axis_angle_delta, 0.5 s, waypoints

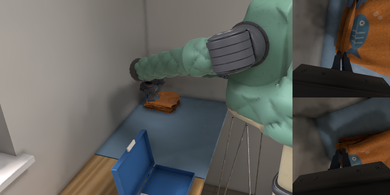R 1017 -267 79, 18 7 -98, -88 -43 -19, 8. L 957 -143 80, 24 -8 -97, -88 -43 -19, 7. Base. Camera -431 1033 1008, 68 -57 -45, -66 -75 -5

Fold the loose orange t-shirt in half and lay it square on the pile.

right position: 0.6 0.3 -0.9; rotation: 0.70 -0.71 0.08 1.4; gripper: 0.8
left position: 0.7 0.3 -0.8; rotation: 0.60 -0.80 -0.02 1.5; gripper: 0.7
base: 0.0 0.0 0.0
